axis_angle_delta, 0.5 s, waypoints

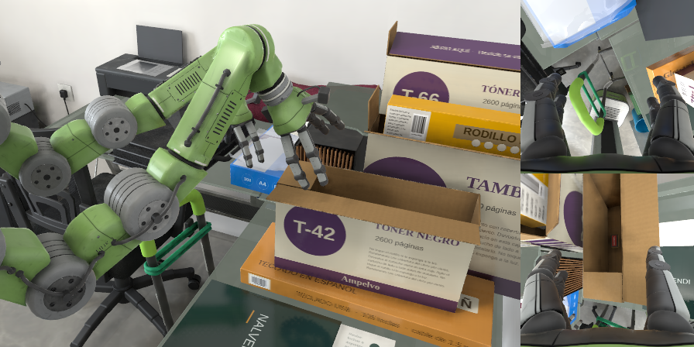R 688 -86 1103, 56 -14 -82, -63 -71 -31, 126, tips 18 -74 147, 18 69 150, -18 74 147, -18 -73 146. L 635 263 938, 7 -4 -100, 29 -96 5, 126, tips 18 74 147, 18 -74 147, -18 -74 147, -18 74 147. Camera 274 -805 1562, 31 79 -52, 93 -37 0

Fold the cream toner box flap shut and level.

right position: -4.1 -1.0 0.4; rotation: 0.93 0.16 0.32 11.8; gripper: 10.4; thumb: 0.0 1.6 0.0; index: 0.0 -0.9 -0.4; middle: 0.0 -1.3 0.0; ring: 0.0 1.3 0.0
left position: 0.0 0.0 0.0
